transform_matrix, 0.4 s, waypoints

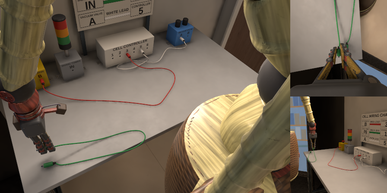R 409 432 66, 0 0 -100, -98 18 0, 13. Base. Camera -58 388 729, 56 -39 -73, -51 -85 7
matrix: -0.182 -0.983 0.001 0.409 -0.983 0.182 -0.004 0.432 0.004 -0.002 -1.000 0.066; gripper: 0.013
base: 0.000 0.000 0.000

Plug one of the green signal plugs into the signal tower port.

matrix: -0.575 -0.814 -0.080 0.487 -0.818 0.572 0.055 0.364 0.001 0.097 -0.995 0.088; gripper: 0.000
